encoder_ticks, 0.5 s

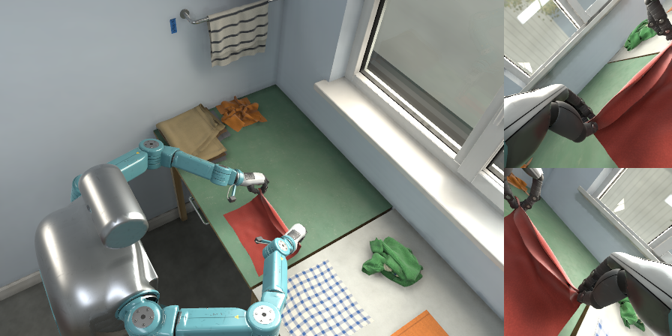R joints 99 36 -107 89 34 -36 72, 676 -140 878, 29 9 -95, 91 28 31, 0, tips 14 35 125, 21 48 125, 4 51 126. L joints 79 31 -78 88 27 -54 59, 678 113 879, 31 -6 -95, -93 19 -31, 0, tips 16 -39 123, 21 -54 125, 4 -55 124. Torso joints 238. Base. Camera 111 -658 2218, 35 52 -78, 85 -52 3
3176,2456,827,3058,2436,1635,2865,0,14,35,125,21,48,125,4,51,126,2950,2403,1161,3053,2353,1438,2720,0,16,-39,123,21,-54,125,4,-55,124,238,0,0,2048

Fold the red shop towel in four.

3068,2535,881,3208,2164,1564,3024,0,16,49,121,20,41,123,5,46,123,2849,2465,1169,3203,2157,1415,2843,0,16,-44,121,21,-49,123,4,-54,124,238,0,0,2048
